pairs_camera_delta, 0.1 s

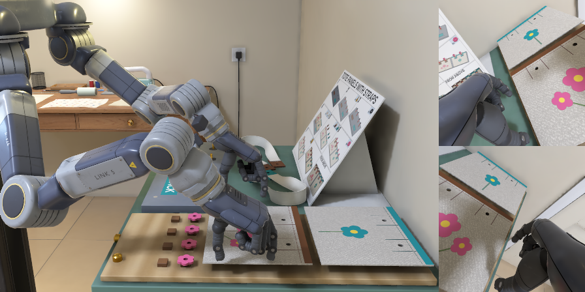R 44 181 774, 3 92 40, 100 -1 -5, 47, tips 16 5 125, 15 89 125, 6 44 74, -10 40 66, -22 39 59. L 55 101 1020, 3 98 20, -100 2 5, 47, tips 15 -4 125, 15 -89 126, 7 -44 74, -10 -41 66, -22 -39 60. Base. Camera 473, -1 -95 -30

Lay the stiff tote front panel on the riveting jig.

R: position x=+0 y=+7 z=+3 rotation rx=+0.3 ry=+0.1 rz=-0.4 grip=+1 thumb thumb_x=+0 thumb_y=+0 thumb_z=+0 index index_x=+0 index_y=+0 index_z=+0 middle middle_x=+0 middle_y=+0 middle_z=+1 ring ring_x=+0 ring_y=+0 ring_z=+0 little little_x=+0 little_y=+0 little_z=+0 | L: position x=+0 y=+7 z=+1 grip=-1 thumb thumb_x=+0 thumb_y=+0 thumb_z=+0 index index_x=+0 index_y=+0 index_z=+0 middle middle_x=+0 middle_y=+0 middle_z=-1 ring ring_x=+0 ring_y=+0 ring_z=-1 little little_x=+0 little_y=+0 little_z=+0 | base forward=+0 left=+0 turn_left=+0.0
